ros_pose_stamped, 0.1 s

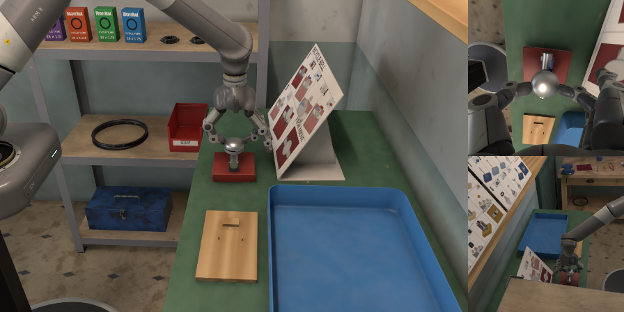R 583 292 920, 0 0 -100, 100 5 0, 45, tips 0 -37 159, 30 100 174, 0 31 160, -30 95 176. Camera 590 -733 1517, -1 85 -53, 100 1 0
pose: {position: {x: 0.5828, y: 0.2921, z: 0.9201}, orientation: {x: -0.688, y: -0.726, z: 0.000, w: 0.001}}
gripper: {position: 0.0448}
thumb: {thumb_x: 0.0000, thumb_y: -0.0369, thumb_z: 0.1592}
index: {index_x: 0.0303, index_y: 0.0999, index_z: 0.1743}
middle: {middle_x: 0.0000, middle_y: 0.0312, middle_z: 0.1605}
ring: {ring_x: -0.0303, ring_y: 0.0948, ring_z: 0.1765}

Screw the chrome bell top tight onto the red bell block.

pose: {position: {x: 0.5819, y: 0.2907, z: 0.9200}, orientation: {x: -0.841, y: -0.541, z: 0.000, w: 0.001}}
gripper: {position: 0.0300}
thumb: {thumb_x: 0.0000, thumb_y: -0.0275, thumb_z: 0.1557}
index: {index_x: 0.0303, index_y: 0.0978, index_z: 0.1753}
middle: {middle_x: 0.0000, middle_y: 0.0151, middle_z: 0.1535}
ring: {ring_x: -0.0303, ring_y: 0.0944, ring_z: 0.1767}
